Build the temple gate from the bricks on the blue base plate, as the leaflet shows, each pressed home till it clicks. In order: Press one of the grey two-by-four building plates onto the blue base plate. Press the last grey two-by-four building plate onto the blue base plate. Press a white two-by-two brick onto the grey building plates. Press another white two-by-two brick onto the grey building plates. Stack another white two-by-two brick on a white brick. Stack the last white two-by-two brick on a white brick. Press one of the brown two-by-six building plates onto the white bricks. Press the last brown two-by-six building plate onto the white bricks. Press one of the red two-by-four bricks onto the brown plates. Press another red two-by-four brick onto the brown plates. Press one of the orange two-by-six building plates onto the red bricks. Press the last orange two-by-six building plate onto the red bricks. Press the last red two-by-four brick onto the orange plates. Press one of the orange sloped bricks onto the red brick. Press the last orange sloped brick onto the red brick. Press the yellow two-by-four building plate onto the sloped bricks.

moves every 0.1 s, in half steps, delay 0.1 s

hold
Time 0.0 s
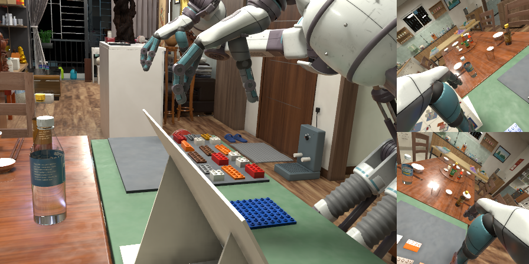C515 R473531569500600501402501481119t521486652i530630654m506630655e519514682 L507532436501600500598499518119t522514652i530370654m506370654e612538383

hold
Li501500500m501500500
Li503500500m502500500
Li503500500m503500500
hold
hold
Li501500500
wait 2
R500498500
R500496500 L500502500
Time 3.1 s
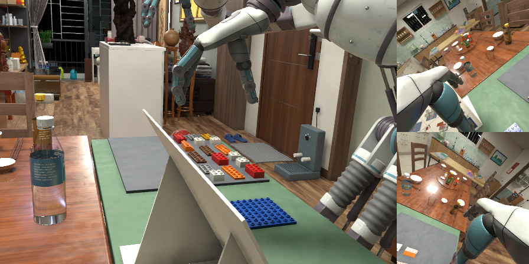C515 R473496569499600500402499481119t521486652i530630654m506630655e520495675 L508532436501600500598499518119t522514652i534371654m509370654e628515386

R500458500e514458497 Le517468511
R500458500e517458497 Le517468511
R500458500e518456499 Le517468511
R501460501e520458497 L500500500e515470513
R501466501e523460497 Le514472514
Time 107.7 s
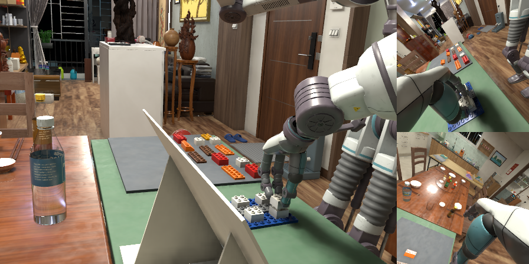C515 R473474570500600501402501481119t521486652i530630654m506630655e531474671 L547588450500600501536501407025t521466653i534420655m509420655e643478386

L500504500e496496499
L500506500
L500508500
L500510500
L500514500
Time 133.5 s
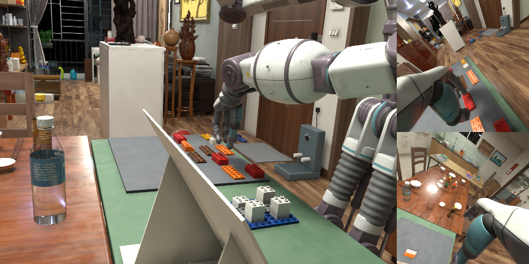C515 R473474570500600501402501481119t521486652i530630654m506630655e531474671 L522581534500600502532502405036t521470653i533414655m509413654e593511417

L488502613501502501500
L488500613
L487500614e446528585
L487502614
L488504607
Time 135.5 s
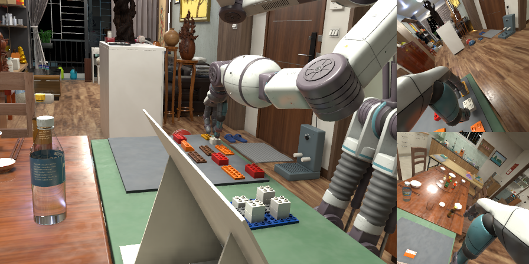C515 R473474570500600501402501481119t521486652i530630654m506630655e531474671 L516589589500600502531502405036t521470653i533414655m509413654e570528461

L501518501
L500522500
L500522500
L500516500
L500510500
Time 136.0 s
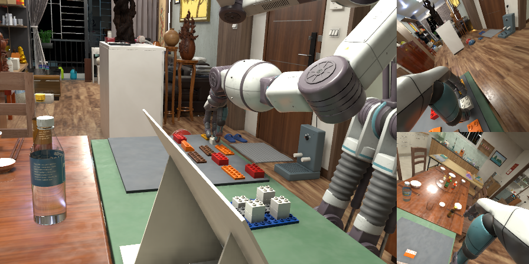C515 R473474570500600501402501481119t521486652i530630654m506630655e531474671 L516593589500600502531502405036t521470653i533414655m509413654e572530461

L500506500
hold
hold
hold
Lt500498500i500503500m500503500
Lt500496500i500505500m500504500
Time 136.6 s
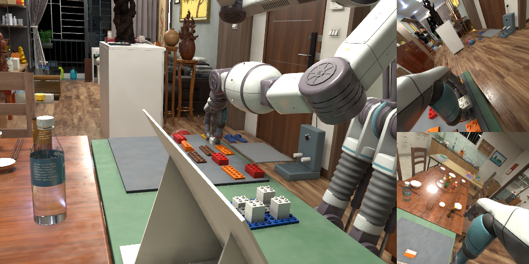C515 R473474570500600501402501481119t521486652i530630654m506630655e531474671 L516594589500600502531502405036t521470653i533414655m509413654e572530462

Lm500504500
Lt500497500i500505500m500504500
Lt500502500i501500500m500504500
Lt501496499i500502499m500502499
Lt502483496i499507497m500506497
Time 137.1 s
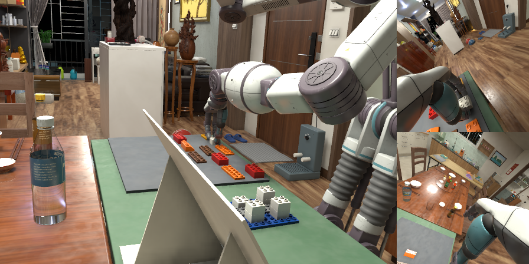C515 R473474570500600501402501481119t521486652i530630654m506630655e531474671 L516594589500600502531502405030t521469653i534419655m509419655e572530462

Lt503472492i498513496m500510496
L500496500t503471491i498514496m499512495
L500486500i498515496
L499468499m499513495
L500452497
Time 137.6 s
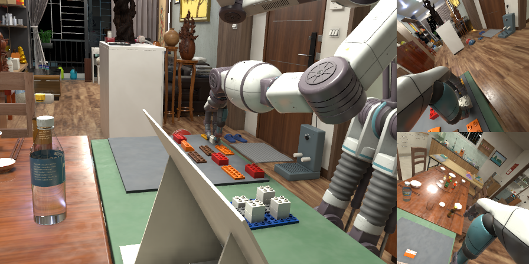C515 R473474570500600501402501481119t521486652i530630654m506630655e531474671 L516593589500600502531502405026t521465652i534420654m508419654e572530461

L503448480t503472491
L506458449e502474448
L506470418
L508482397500498500500
L509492387
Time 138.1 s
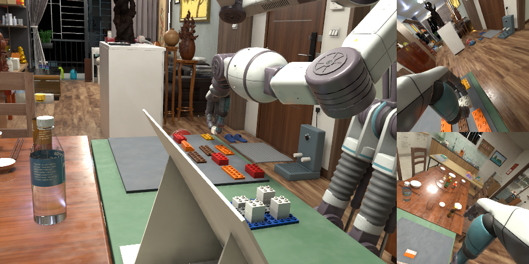C515 R473474570500600501402501481119t521486652i530630654m506630655e531474671 L517582577499600502531502405026t521466653i534420654m509419654e572525451

L508496383
L509496384
L509498384499498499500
L509498384e550458417
L509496384e551454421
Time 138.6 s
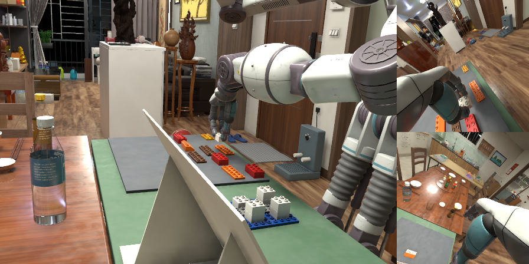C515 R473474570500600501402501481119t521486652i530630654m506630655e531474671 L519580547499600502533502405026t521466653i534420654m509419654e585517428

L509496384500498497500e556452425
L509496384e558454431
L509498384499498499500e558454434
L509498384
L509496384500498500500
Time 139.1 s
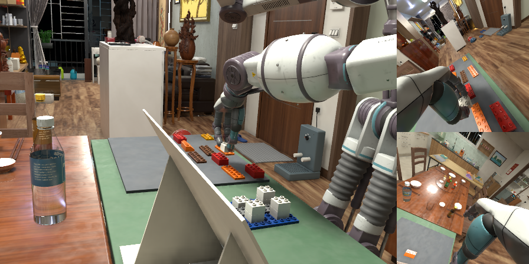C515 R473475570500600501402501481119t521486652i530630654m506630655e531474671 L522580517499600502534502406026t521466653i534420654m509419654e600505409

L508494383
L511498383
L509498384499498499500
L508496385
L508496385e548456469
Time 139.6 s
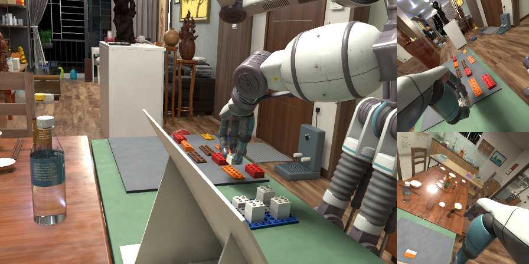C515 R473474570500600501402500481119t521486652i530630654m506630655e531474671 L524578486499600502536502407026t521466653i534420654m509419654e616494396

L509502390e543460475
L508506400500498500500e537470480
L508520419
L505532442
L500538469499500499500
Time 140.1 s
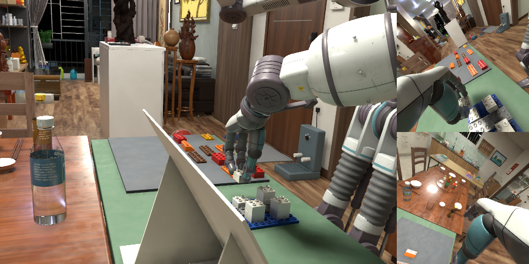C515 R473475569500600501402501481119t521486652i530630654m506630655e531474671 L527581461499600502536502407026t521466653i534420654m509419654e627486390

L499540487
L499532499
L501518501
L500508500
hold
